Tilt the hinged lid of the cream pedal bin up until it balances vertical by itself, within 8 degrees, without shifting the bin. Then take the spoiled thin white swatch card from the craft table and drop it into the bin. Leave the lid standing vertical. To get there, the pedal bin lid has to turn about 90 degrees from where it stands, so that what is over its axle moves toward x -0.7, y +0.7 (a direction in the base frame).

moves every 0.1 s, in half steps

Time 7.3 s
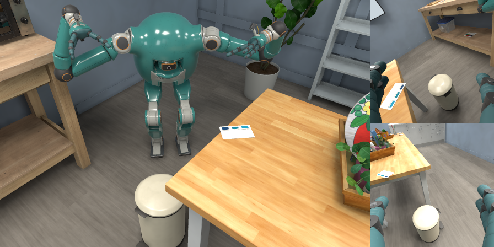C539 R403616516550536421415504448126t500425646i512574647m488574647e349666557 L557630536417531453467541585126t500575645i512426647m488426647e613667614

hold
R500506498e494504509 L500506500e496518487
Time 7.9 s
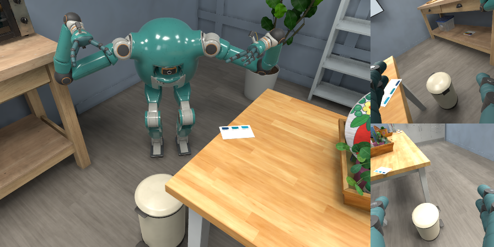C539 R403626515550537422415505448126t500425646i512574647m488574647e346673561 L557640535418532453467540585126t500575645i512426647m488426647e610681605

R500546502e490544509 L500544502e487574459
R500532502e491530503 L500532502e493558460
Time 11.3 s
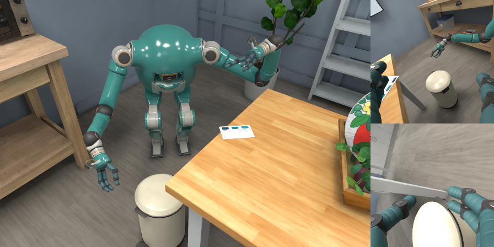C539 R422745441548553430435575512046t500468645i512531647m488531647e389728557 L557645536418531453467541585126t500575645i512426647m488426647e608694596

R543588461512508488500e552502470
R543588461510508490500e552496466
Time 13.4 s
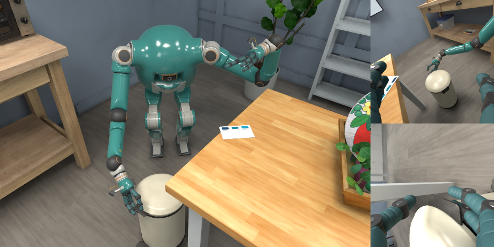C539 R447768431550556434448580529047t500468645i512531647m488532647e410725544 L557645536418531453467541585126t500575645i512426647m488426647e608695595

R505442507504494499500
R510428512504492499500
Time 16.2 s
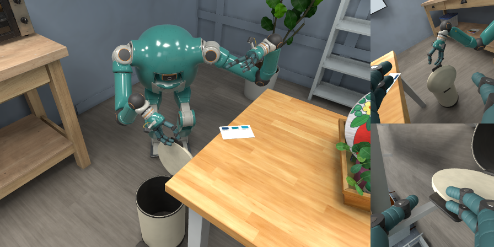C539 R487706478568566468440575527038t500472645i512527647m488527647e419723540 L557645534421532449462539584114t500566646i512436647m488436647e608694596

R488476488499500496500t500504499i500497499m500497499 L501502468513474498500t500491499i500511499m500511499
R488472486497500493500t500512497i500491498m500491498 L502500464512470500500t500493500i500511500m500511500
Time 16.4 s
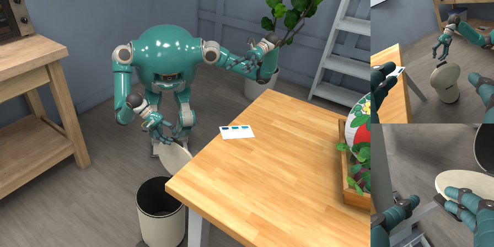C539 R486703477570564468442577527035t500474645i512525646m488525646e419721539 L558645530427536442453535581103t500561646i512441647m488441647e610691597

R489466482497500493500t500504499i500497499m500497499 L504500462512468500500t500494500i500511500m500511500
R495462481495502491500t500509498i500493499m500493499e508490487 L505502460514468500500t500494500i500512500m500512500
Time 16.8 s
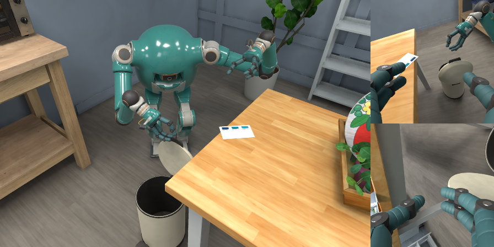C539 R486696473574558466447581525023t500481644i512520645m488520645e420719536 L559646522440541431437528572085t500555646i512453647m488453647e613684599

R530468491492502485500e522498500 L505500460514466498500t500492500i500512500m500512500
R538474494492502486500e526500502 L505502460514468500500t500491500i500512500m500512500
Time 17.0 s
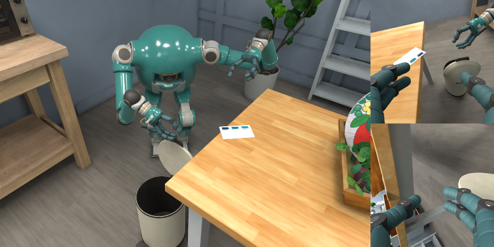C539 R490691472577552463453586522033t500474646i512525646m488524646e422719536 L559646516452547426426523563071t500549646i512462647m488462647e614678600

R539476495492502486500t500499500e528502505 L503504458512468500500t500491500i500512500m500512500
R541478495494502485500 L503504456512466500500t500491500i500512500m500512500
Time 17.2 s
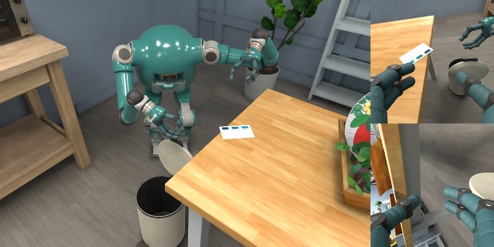C539 R495689471580546461458589520034t500474646i512525646m488525646e425719537 L560647511461551423419521554058t500544646i512468647m488468647e615671599

R543482497494502485500 L504506452514466500500t500491500i500511500m500511500
R545484499492502486500 L505510446514468498500t500489500i500505500m500505500
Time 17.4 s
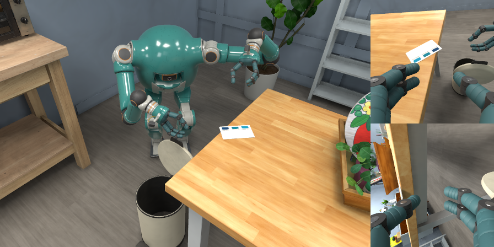C539 R498687471581543460462591519034t500474645i512525646m488525646e428719538 L560647507469554422414518547050t500540646i512473647m488473647e615662599

R545484499492502486500 L504512442514468498500t500488500i500505500m500505500
R543482497494502487500 L505516434514468500500t500488500
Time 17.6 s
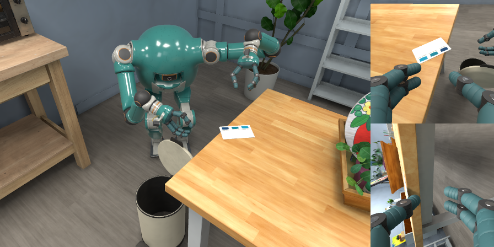C539 R503685471583537458467593517034t500474645i512525646m488525646e431720539 L561649501479559422409517537040t500533646i512476647m488476647e615651597

R545482499494502487500 L508524426512468500500t500497499i500504499m500504499
R543484499494502487500e534502516 L512532417510470500500t500487496i500511497m500511497
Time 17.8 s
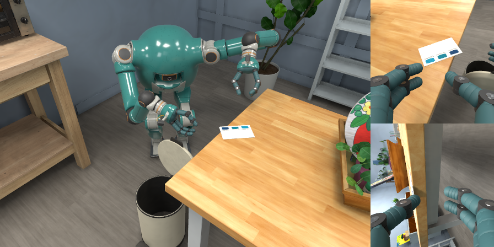C539 R508683471584532457471595515034t500474645i512525646m488525646e434720540 L562652493488563423405515527033t500528646i512478647m488478647e611636596

R541486499494502487500 L511538411510474500500t500497499i500502499m500502499e430374458
R537488498494502489500 L511544409508480499500t500487497i500508498m500508498
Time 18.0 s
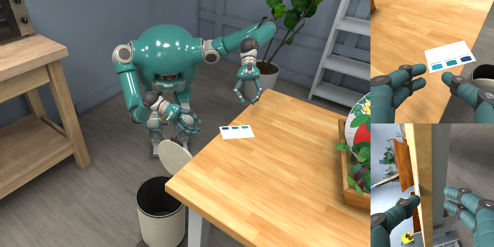C539 R514681471586526455477597512034t500474645i512525646m488525646e438720541 L564657480498567425402514516022t500522644i512483645m488483645e603621592

R533490499495500491500 L511548411506486501500t500501502i500495502m500495502
R524490500497500493500 L510542417504488501500
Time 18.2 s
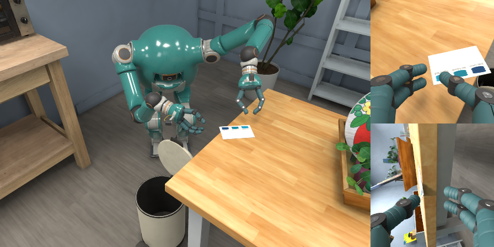C539 R517680470586523455479597511034t500474645i512525646m488525646e440720542 L565661473501568427402514512017t500519643i512484645m488484645e595614584

R518492499497502493500 L508538426502490500500e457496432
R514496498 L505528446502494500500e480518448
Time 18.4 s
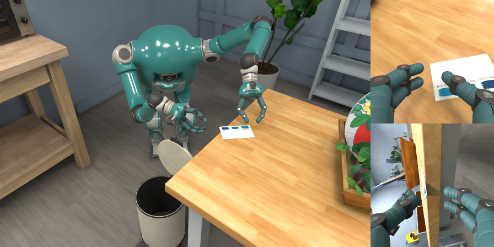C539 R519679470587520454482598510034t500474645i512525646m488525646e441720543 L566667463504569428401514508026t500523645i512479647m488479647e590613576

R510498500498500498500 L506520465502496500500i500498500m500498500e493520468
R504496501498500498500 L503508484e497510483
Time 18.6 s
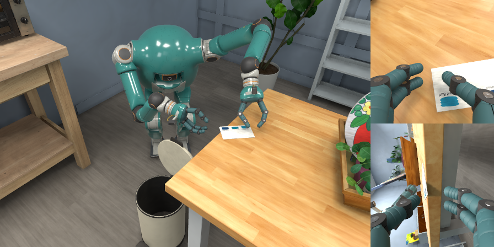C539 R520679470587520454483598509034t500474645i512525646m488525646e442720543 L566668460505570429401514507027t500523646i512478647m488479647e588615572

L501502496e501504496
hold
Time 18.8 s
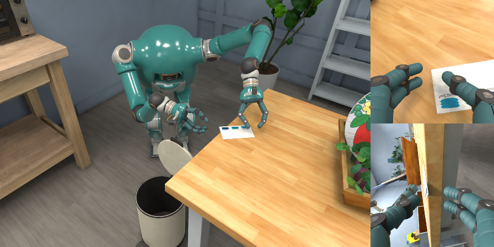C539 R520679470587519454483598509034t500474645i512525646m488525646e442720543 L566668460505570428401514507028t500523646i512478647m488478647e588616572

hold
R500500500 L498502502
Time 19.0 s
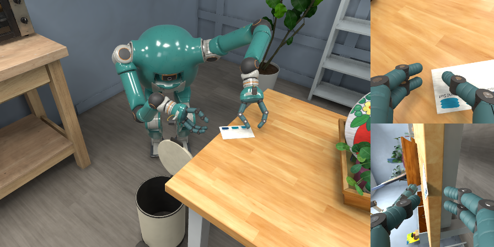C539 R520679470587519454483598509034t500474645i512525646m488525646e442720543 L566669460505570428401514507028t500523646i512478647m488478647e588616572

L490512509498498500500
L482524513
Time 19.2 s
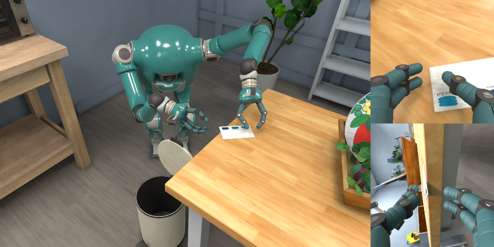C539 R520679470587519454483598509034t500474645i512525646m488525646e442720543 L565670461506569428401514506028t500523646i512478647m488478647e588616572

L484528509
L495530503
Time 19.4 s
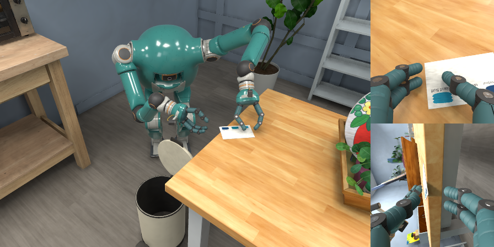C539 R520679470587519454483598509034t500474645i512525646m488525646e442720543 L563673462506569428401514506028t500523646i512478647m488478647e588615572

L500526500
L500520502
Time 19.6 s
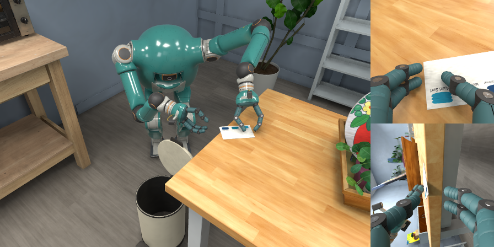C539 R520679470587519454483598509034t500474645i512525646m488525646e442720543 L563674462505568427401514506027t500522645i512478647m488477647e588616571

L494518501m500501500
L488514500m500502500
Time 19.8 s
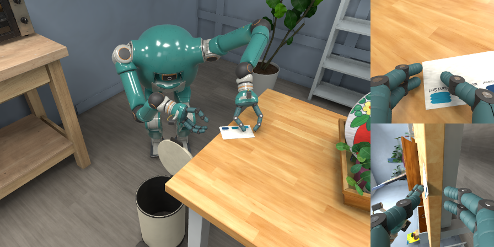C539 R520679470587519454483598509034t500474645i512525646m488525646e442720543 L562674462506568427401515506027t500520645i512478647m488474647e588615571

L478512500t500503501
L467510503t500504501m500506499
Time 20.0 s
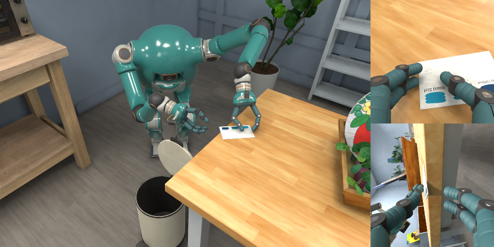C539 R520679470587519454483598509034t500474645i512525646m488525646e442720543 L561674462506568427401515506028t500520645i512478647m488473647e587615571

L459508505t500505502m500508499
L454508508t500506502m500509499
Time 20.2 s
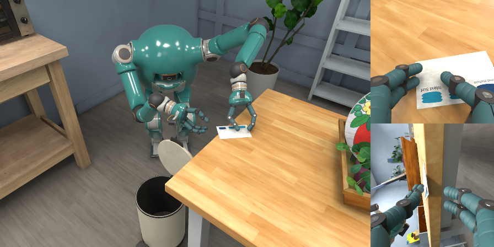C539 R520679470587519454483598509034t500474645i512525646m488525646e442720543 L555674462506568427401515506028t500521645i512478647m488474647e585614570

L460508509
L470508507t500505501m500509498
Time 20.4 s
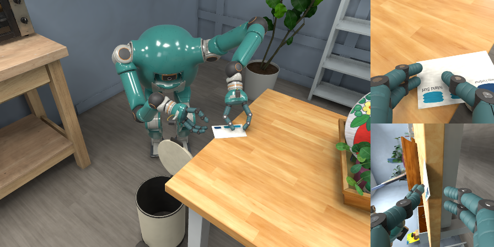C539 R520679470587519454483598509034t500474645i512525646m488525646e442720543 L552674463506568427401514505029t500522645i512478647m488475648e583612569

L481508503t500505501
Lm500509498
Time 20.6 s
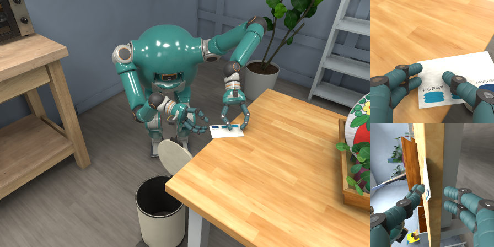C539 R520679470587519454483598509034t500474645i512525646m488525646e442720543 L550674464506569427401514506030t500524646i512478647m488477647e582612569

Lm500508498
hold
R505502497t500504500i500496500m500497500
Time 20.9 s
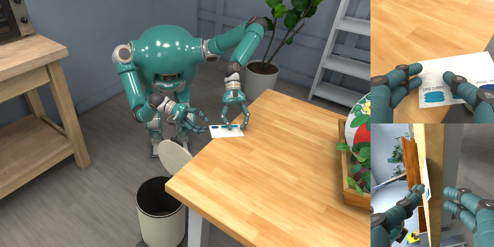C539 R520679470587519454483598509034t500474645i512525646m488525646e442720543 L550674464506569427401514506030t500524646i512478647m488477647e582612569

R518502487t500505500m500496500 Lt500502501m500508497
R536502478t500505500i500496500
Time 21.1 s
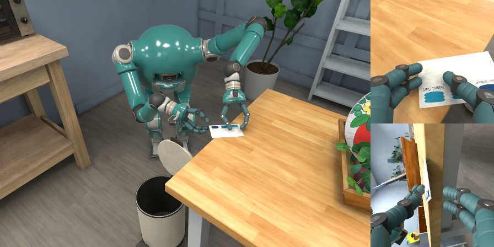C539 R522679469587519454483598509030t500476645i512523646m488523646e443719543 L550674464506569427401514506030t500524646i512478647m488477647e582612569

R541504474t500505500i500496500m500496500
R534502477t500505500i500496500m500496500
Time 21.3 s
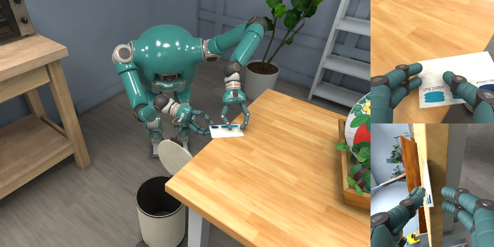C539 R527679466587519454483598509025t500479645i512521646m488521646e445717541 L550674464505569427401514506030t500524646i512478647m488477647e582612569

R521500485t500505500i500496500m500496500
Rt500505500i500496500m500496500 Lt500501500
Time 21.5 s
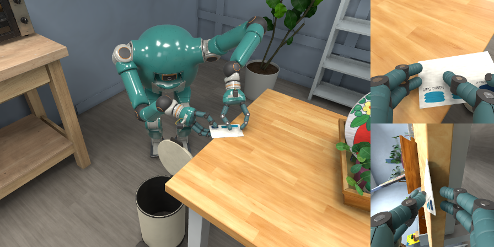C539 R529679465587519454483598509021t500481645i512519646m488519646e446715540 L550674464505569427401514506030t500524646i512478647m488477647e582612569

Rt500505500i500496500m500496500
Rt500505500i500496500m500496500 Lm500509497
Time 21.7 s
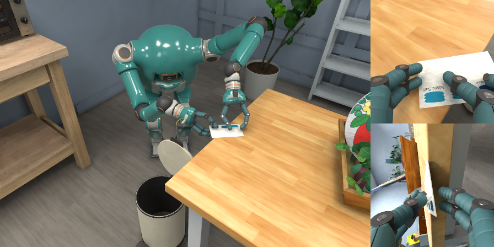C539 R529679465587519454483598509014t500485645i512516646m488517646e447715540 L550674464505569427401514506030t500524646i512478647m488477647e582612569

Rt500505500i500496500m500496500
Rt500505500i500496500m500496500 Lt500500501
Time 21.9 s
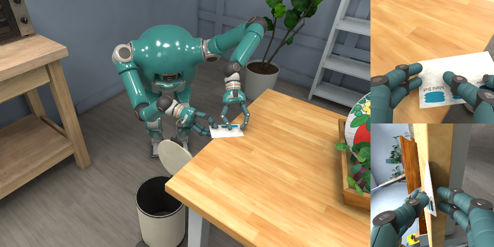C539 R529679465587519454483598509009t500488645i512514646m488514646e447715540 L550674464505569427401514506030t500524645i512478647m488478647e582612569

Rt500505500i500496500m500496500
Rt500505500i500496500m500496500
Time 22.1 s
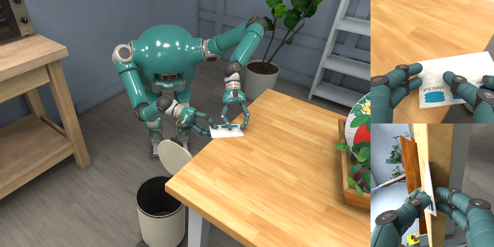C539 R529679465587519454483598509005t500490646i512512646m488512646e447715540 L550674464505569427401514506030t500524646i512478647m488478647e582612569

Rt500499500i500495500m500496500 Lt500499500
Ri500495500m500496500
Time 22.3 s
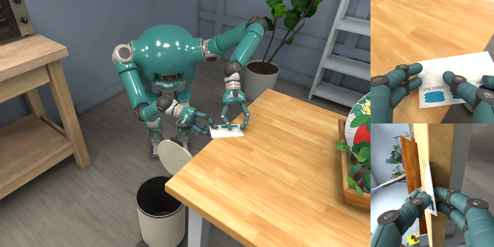C539 R529679465587519454483598509002t500491646i512510646m488510646e447715540 L550674464505569427401514506029t500524646i512478647m488478647e582612569

Ri500495500m500496500
Ri500496500m500496500
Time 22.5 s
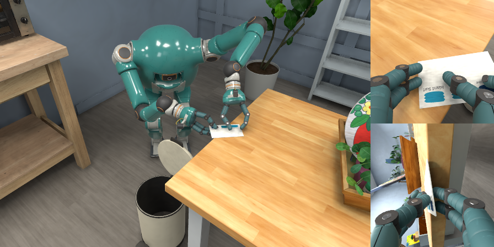C539 R529679465587519454483598509001t500489646i512506647m488507646e446715540 L550674464505569427401514506029t500524646i512478647m488477647e582612569

Rt500503499i500499500m500500499
Rt500507497i500497498m500498498 Lt500499500
Rt500511495i500494496m500495497 L500504500t500503500i500496500m500505498
Rt500511495i500493496m500494497 L500480500t500513500i500487500m500495498e510508502
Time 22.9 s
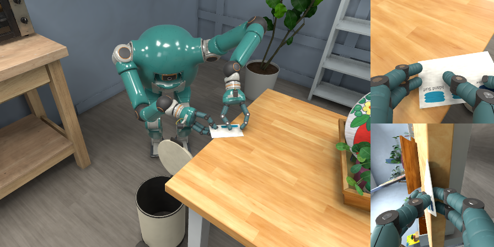C539 R529679465587519454483598509000t500491645i512506646m488507645e447715540 L550674464505569428401514506030t500524646i512477647m488478646e582612569

R498502500m500494498 L501450504t500519499i500485500m500489499e523514510
R491500507t500509496i500493497 L510428524t500514499m500485500e534512526
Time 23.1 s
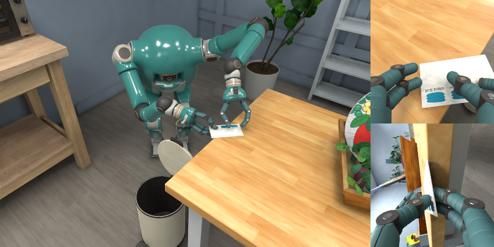C539 R529679465587519454483598509000t500492645i512506646m488506645e446715540 L550669464505569428401514506045t500534646i512469647m488475645e585613570

R479498517500500502500 L519422546t500506500m500488502e539506543
R460496532501500504500 L526430563t500499500m500492501
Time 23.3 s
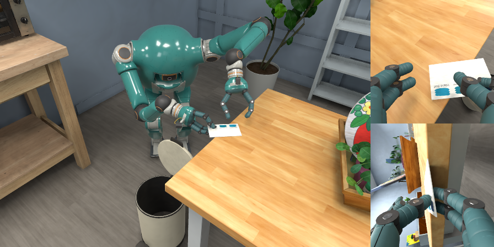C539 R528679466587519454483598509000t500492645i512506646m488506645e445717541 L552662467506569428401514506057t500540645i512464647m488468645e589614575

R442496545503502505500e479526519 L530442574m500496501
R428494553503502505500e472528522 L530448574t500499500
